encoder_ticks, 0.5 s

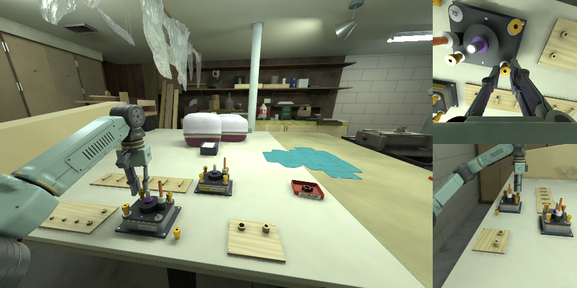R joints -47 113 68 76 71 115 160, 746 45 91, 0 0 -100, 31 95 0, 21. Torso joints 601. Base. Camera 243 -35 377, 89 -36 -28, -37 -93 0
1514,3333,2821,2911,2854,3359,3873,21,601,0,0,2048

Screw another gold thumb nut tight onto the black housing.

1497,3376,2872,2913,2805,3316,3334,23,601,0,0,2048
